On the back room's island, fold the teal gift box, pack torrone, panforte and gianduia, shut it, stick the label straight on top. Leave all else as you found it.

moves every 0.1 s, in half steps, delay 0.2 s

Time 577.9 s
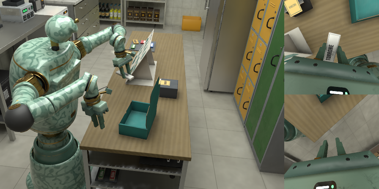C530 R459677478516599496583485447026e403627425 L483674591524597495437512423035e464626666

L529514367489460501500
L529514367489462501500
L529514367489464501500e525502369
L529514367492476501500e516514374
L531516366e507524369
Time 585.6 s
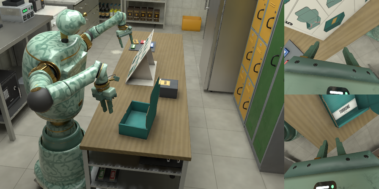C530 R466677511516599497585485449026e410627454 L477676730524597498416520450078e401659722

B497556506
B497558506
B497559506
B497559506
B497559506
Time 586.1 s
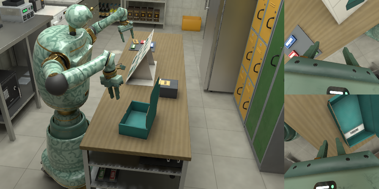C530 R471677542516599497586485451026e417627484 L477676761524597498417520448078e402659751

B497558506
B497557506
B497554506
B497552506
B497550506
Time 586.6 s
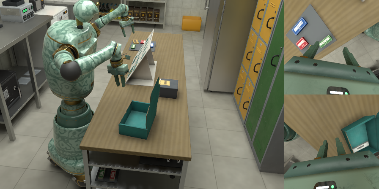C530 R476677575516599497587485453026e423627515 L478676794524597499418520446078e403659782

B497546505
B498542504
B498537504
B499533504
B499528503
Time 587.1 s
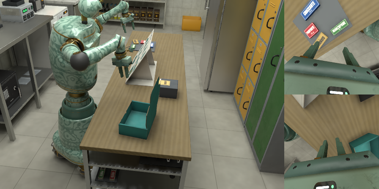C530 R480677601516599497588485454026e428627541 L477676820524597499419520445078e402659807

B499523502
B499518502
B499512501
B499506501
hold
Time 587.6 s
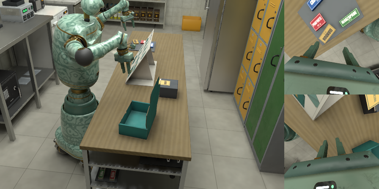C530 R482677614516599498588485455026e431627555 L477676833524597499420520444078e402659821

hold
hold
hold
hold
hold
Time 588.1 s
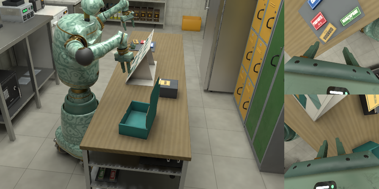C530 R482677615516599498588485455026e431627557 L477676834524597500420520444078e402659823

L523512498497514503500
L547528498493532508500
L574544497490548512500
L590554493488558514500
L599558492487564512500
L595554497487564512500
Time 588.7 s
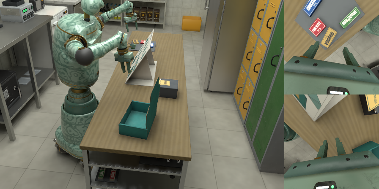C530 R481677615516599498588485455026e431627557 L485681834518598491409513460078e410656824

L575542501492550509500
L554530499495536506500
L528516498
L511504499498506499500
hold
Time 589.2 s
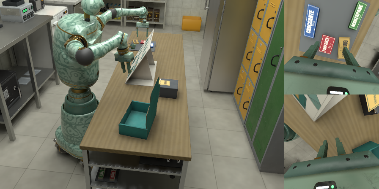C530 R482677615516599498588485455026e431627557 L506694833498597476400500507078e438639822

L500498500501500498500
hold
hold
L501510508500502500492
L504522514e516508493
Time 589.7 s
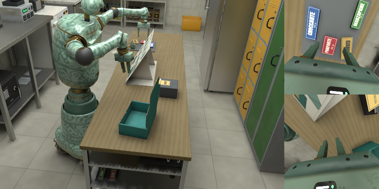C530 R482677615516599498588485455026e431627557 L508694832498597476400500509078e440638821

L507538519e523512491
L510546522500502500500
L505546515
L502542507500500500494
L499526502
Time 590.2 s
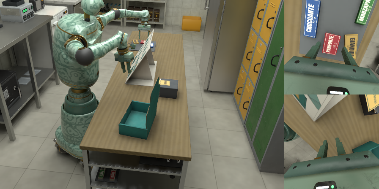C530 R482677615516599498588485455026e431627557 L509702836497597476401500511070e445640820

L498510499
hold
hold
hold
L500500500500500500497
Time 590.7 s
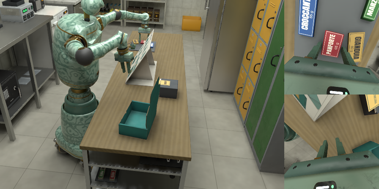C530 R481677615516599498588485455026e431627557 L509708837497597476401500511064e447641819

hold
hold
L500500500501500498497
hold
L499500502500500500497
hold
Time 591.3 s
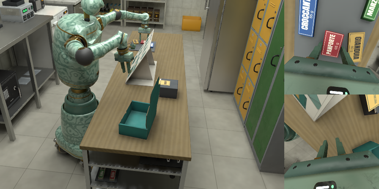C530 R482677615516599498588485455026e431627557 L509708837497597476401500511058e447641819

L500500500500500500497
hold
hold
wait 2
L498474499
L496446499
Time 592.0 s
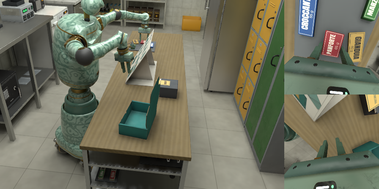C530 R482677615516599498588485455026e431627557 L509708837497597476401499511055e447641819

L485418493
L470404482500496497500
L448416469502478494500
L427438459507460492500
L411450450508448491500
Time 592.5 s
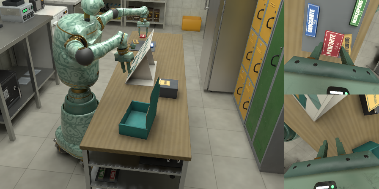C530 R482677615516599498588485455026e431627557 L506690834499597477400501509055e440639822

L406454446508444488500
L405456445508444488500
L405456445508444488500
L421462454507454492500e424518487
L441472465504466495500
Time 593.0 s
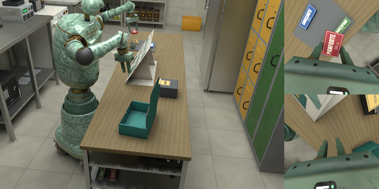C530 R482677615516599498588485455026e431627557 L483678822519598490408514463055e409653825

L467486480501480498500
hold
hold
hold
hold
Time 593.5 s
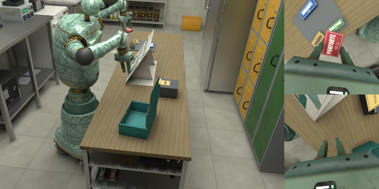C530 R481677615516599498588485455026e431627557 L473673816524597498419519445055e396655822

hold
B500497500
B501491498
B502483497
B502475496
B503467495
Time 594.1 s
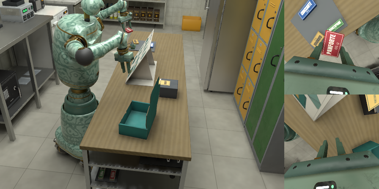C530 R481677614516599497588485455026e431627555 L473673815524597497419518445055e397655821

B503461493
B504455492
B504449492
B505443491
B505439490
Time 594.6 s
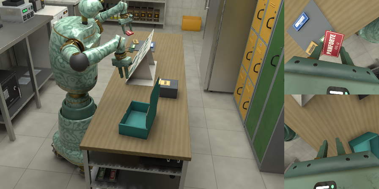C530 R479677594516599497587485453026e427627536 L475673795524597497417518447055e399655803

B505435489
B505432488
B505430488
B506429488
B506430489
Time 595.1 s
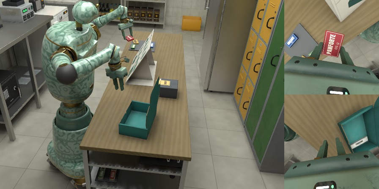C530 R474677558516599497585485450026e420627503 L477673759523597496415518450055e402655770

B506431489
B505433489
B505436489
B505440490
B504445491
